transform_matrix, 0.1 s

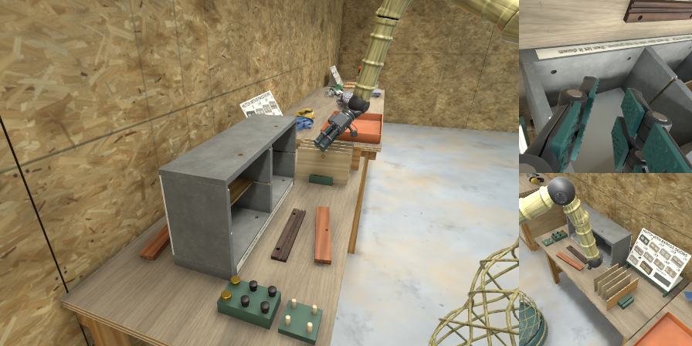R 638 -540 227, 64 42 -64, 11 77 62, 26. Base. Camera 695 654 632, 16 -90 -42, -99 -17 -1
matrix: -0.762 0.115 0.637 0.638 0.471 0.773 0.425 -0.540 -0.444 0.624 -0.643 0.227; gripper: 0.026
base: 0.000 0.000 0.000

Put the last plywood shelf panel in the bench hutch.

matrix: -0.838 0.159 0.522 0.627 0.398 0.833 0.385 -0.591 -0.374 0.530 -0.761 0.237
